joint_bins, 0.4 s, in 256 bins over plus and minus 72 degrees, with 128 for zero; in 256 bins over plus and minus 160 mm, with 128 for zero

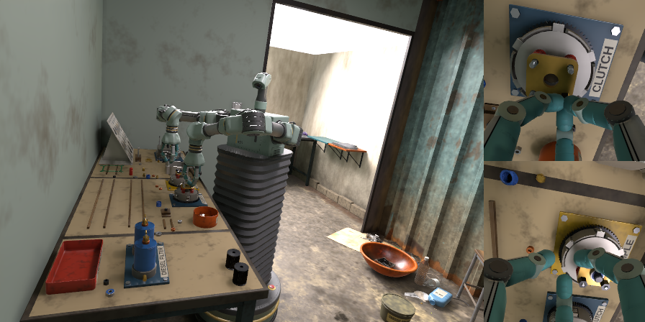R joints 83 69 -77 133 -127 118 80, 349 -311 133, 0 1 -100, -57 82 1, 23, tips 0 -20 147, 17 10 147, -17 10 147. L joints 102 4 -109 97 -104 84 -111, 437 -51 97, 0 0 -100, -100 -8 0, 0, tips 0 7 144, 8 -4 145, -7 -4 145. Torso joints 389. Base. Camera 1381 847 550, -80 -55 -24, -58 80 13

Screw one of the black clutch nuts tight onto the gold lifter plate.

128 128 128 128 128 128 128 42 128 128 128 128 128 128 128 128 128 130 127 126 128 130 126 88 3 128 133 131 134 124 134 121 124 134 128 128 128 128
